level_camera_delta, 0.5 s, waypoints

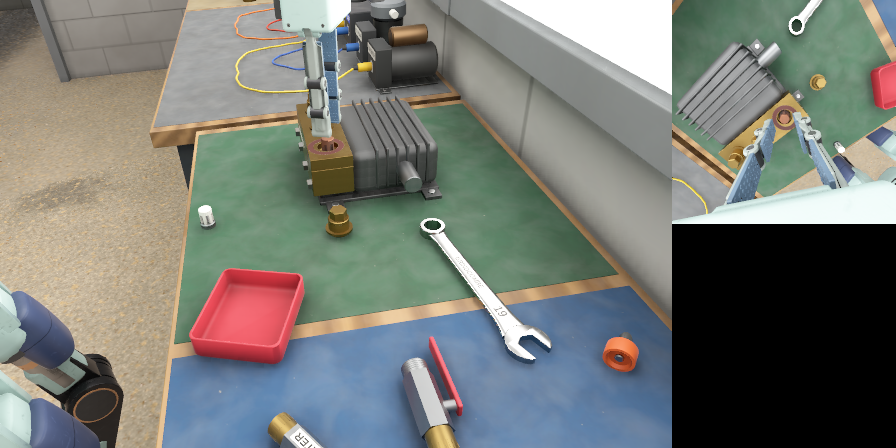R -31 298 676, 1 100 0, -28 0 -96, 34. Base. Camera 1275, -3 58 81, 100 6 0

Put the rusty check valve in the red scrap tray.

R499525500500500500500 B500500500
